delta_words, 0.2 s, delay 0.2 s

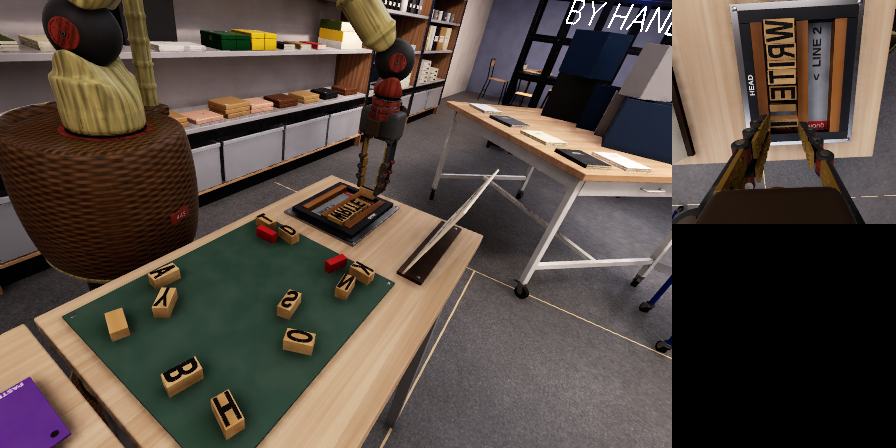R 128 347 763, 0 100 0, -82 0 57, 41. Base. Camera 411, 6 53 84, 99 -12 0

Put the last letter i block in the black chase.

R left 1 down 11 tipaway 0 close 4 B500500500
